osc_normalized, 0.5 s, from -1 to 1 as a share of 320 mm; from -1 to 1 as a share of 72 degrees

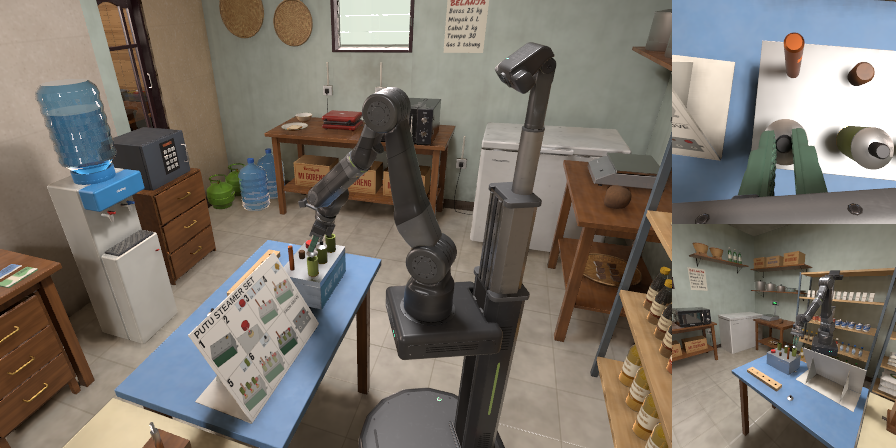R 407 -270 233, 38 -10 -92, -25 -97 0, 13. Base. Camera 368 1012 998, -3 -88 -47, -100 6 -4

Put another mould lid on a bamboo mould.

[0.001, 0.001, -0.048, 0.000, 0.000, 0.000, 0.99, 0.000, 0.000, 0.000]
